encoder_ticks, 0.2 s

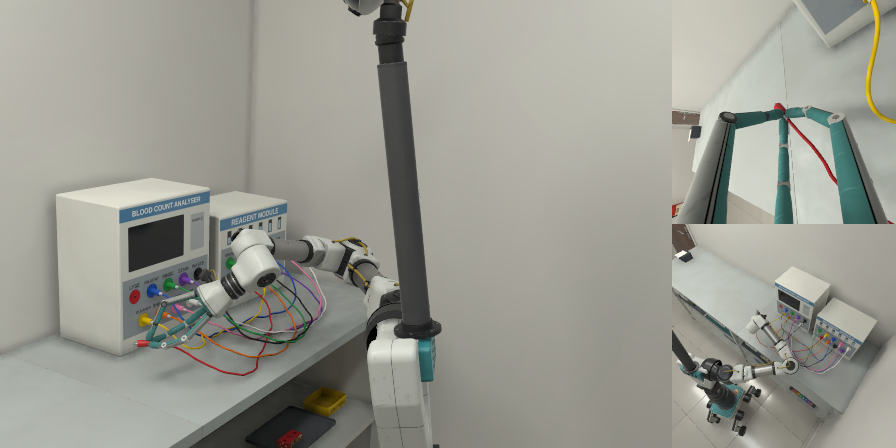R joints 105 69 -77 126 -113 61 44, 626 -162 1005, 76 28 -58, -55 -20 -81, 4, tips 0 -7 198, 8 5 199, -8 4 199. Torso joints 220. Base. Camera -2 1280 1660, 15 -96 -23, -98 -17 6
3245,2833,1168,3482,758,2743,2546,4,0,-7,198,8,5,199,-8,4,199,220,0,0,2048

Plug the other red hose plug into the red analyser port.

3272,2813,1184,3508,691,2871,2692,0,0,2,195,-5,-3,193,6,-3,193,220,0,0,2048
